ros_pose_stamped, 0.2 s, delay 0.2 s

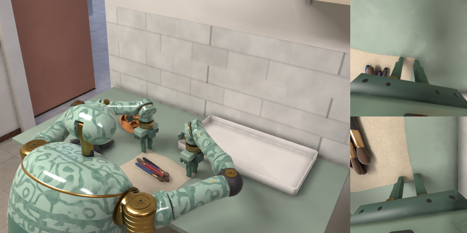R 590 -154 17, -1 1 -100, 99 -11 -1, 28. L 614 107 17, 0 0 -100, 99 -11 0, 28. Base. Camera -439 -750 972, 72 48 -50, 57 -82 2
right_pose: {position: {x: 0.5904, y: -0.1539, z: 0.0167}, orientation: {x: -0.744, y: -0.668, z: 0.000, w: 0.004}}
right_gripper: {position: 0.0277}
left_pose: {position: {x: 0.6139, y: 0.1070, z: 0.0167}, orientation: {x: 0.745, y: 0.667, z: -0.001, w: 0.000}}
left_gripper: {position: 0.0276}
base: {forward: 0.0000, left: 0.0000, turn_left: 0.000}

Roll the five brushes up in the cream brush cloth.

right_pose: {position: {x: 0.5905, y: -0.1546, z: 0.0124}, orientation: {x: -0.744, y: -0.668, z: 0.000, w: 0.004}}
left_pose: {position: {x: 0.6135, y: 0.1074, z: 0.0136}, orientation: {x: 0.745, y: 0.667, z: -0.001, w: 0.000}}
base: {forward: -0.0002, left: 0.0000, turn_left: 0.000}
